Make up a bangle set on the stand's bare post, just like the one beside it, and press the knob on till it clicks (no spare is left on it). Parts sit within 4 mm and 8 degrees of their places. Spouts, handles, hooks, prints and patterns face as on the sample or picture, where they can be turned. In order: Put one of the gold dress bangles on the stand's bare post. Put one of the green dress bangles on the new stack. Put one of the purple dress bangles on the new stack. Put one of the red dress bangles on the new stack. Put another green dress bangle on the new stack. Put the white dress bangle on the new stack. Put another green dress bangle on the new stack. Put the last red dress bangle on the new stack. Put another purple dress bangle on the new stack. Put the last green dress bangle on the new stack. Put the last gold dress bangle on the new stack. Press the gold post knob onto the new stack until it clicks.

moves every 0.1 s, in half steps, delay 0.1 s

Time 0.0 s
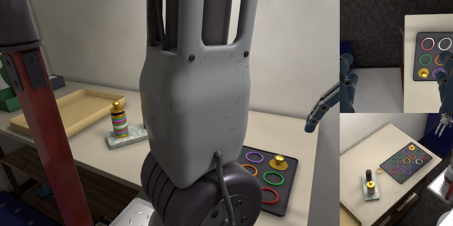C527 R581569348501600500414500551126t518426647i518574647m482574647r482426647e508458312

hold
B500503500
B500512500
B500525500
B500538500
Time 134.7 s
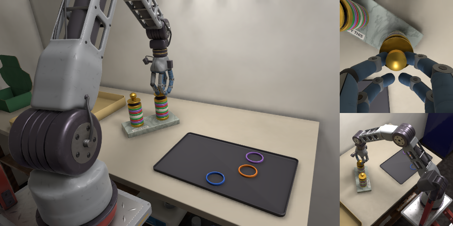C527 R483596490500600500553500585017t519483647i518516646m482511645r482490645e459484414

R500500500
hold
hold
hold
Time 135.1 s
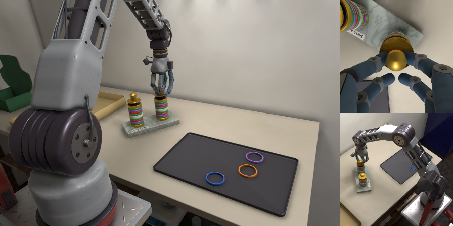C527 R483596490500600500553500585017t519483647i518516646m482511645r482490645e459484414

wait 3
R500506500
R500512500
R500518500
R500522500
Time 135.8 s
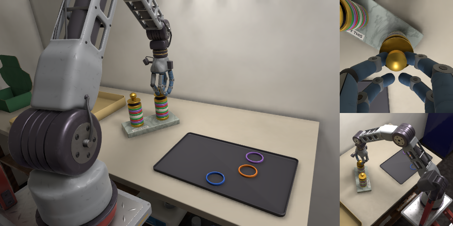C527 R483596490500600501553500585017t519483646i518516646m482511645r482490645e459484414

R500528500
R500532500
R499536498
R499538498
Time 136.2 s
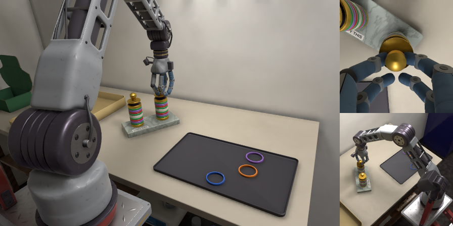C527 R483597490499600501553500585017t519483646i518516645m482511645r482490645e460484414

R499540498
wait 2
R497530499
R497524499
R497516499
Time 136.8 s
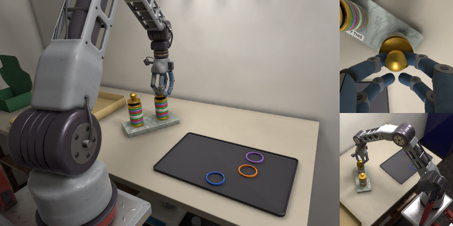C527 R483597490498600501553500585017t519483645i518516645m482511645r482490645e460484414

R498508501
R498502501
R498496501
R498496501
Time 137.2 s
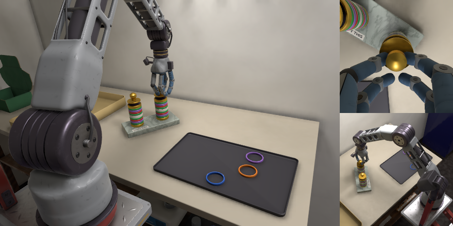C527 R483596490499600500553500585017t519483646i518516646m482511645r482490645e459484414

R498496501
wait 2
Rt500502499i500496499
Rt500500499i500499500
Rt500499500i500501500m500501500r500499500
hold
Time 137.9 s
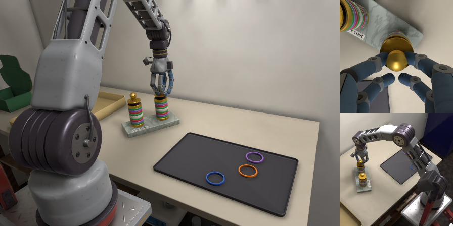C527 R483596490500600500553500585020t519482647i518518647m482511645r482489645e459484414

Rt500499500i500501499m500502500r500498500
Rt500499500i500501499m500502500r500498500
Rt500495499i500505499m500506500r500494500
Rt500494500i500507500m500510501r500490501
Rt500496500i500507500m500510501r500490501
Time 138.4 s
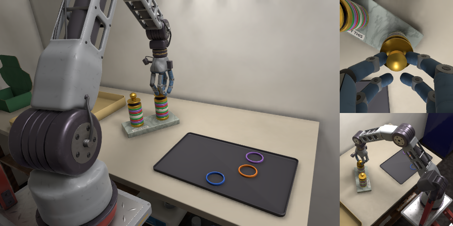C527 R483596490500600500553500585027t519479646i518521646m482515645r482485645e459484414

Ri500503500m500507501r500493501
Ri500499500m500504501r500496501
hold
hold
R500494500t500496500i500503500m500505500r500495500
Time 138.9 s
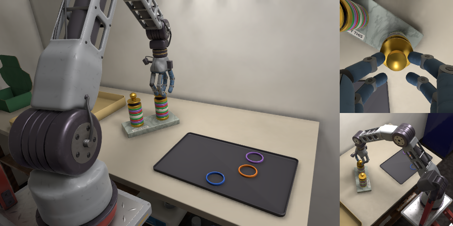C527 R483596490500600500553500585033t519476647i518525646m482523646r482477646e459484414

R500484500t500492500i500507500m500508500r500492500
R500466500t500490500i500510500m500511500r500489500
R502452499t500489500i500511500m500511500r500489500
R505432498t500493500
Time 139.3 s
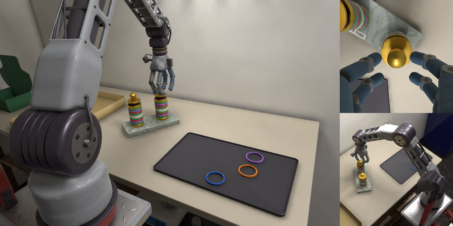C527 R483593490500600500553500585046t519469647i518530646m482530646r482470646e459482412

R508420494
R513412490
R518416486
R520436485
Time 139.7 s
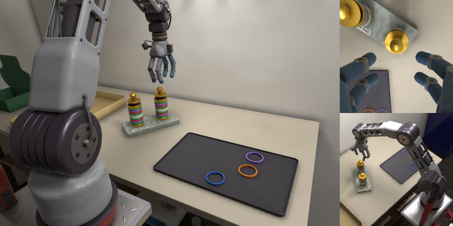C527 R485575489500600500553500585060t519462647i518538646m482538646r482462646e457477405

R516462486
R509484492
hold
hold
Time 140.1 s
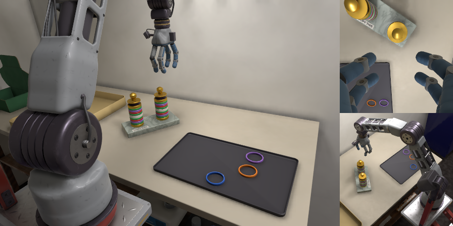C527 R488568486500600500553500585060t519462647i518538646m482538646r482462646e458475402

hold
hold
hold
hold
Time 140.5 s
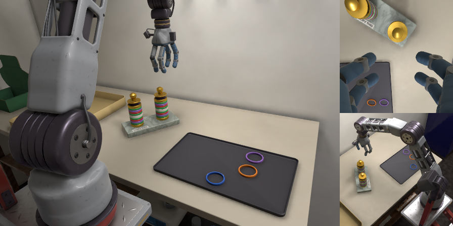C527 R488568486500600500553500585060t519462647i518538646m482538646r482462646e458475402

hold
hold
hold
hold
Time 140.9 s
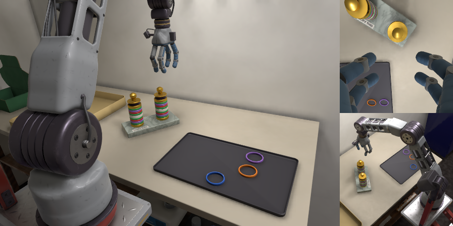C527 R488568486500600500553500585060t519462647i518538646m482538646r482462646e458475402

done
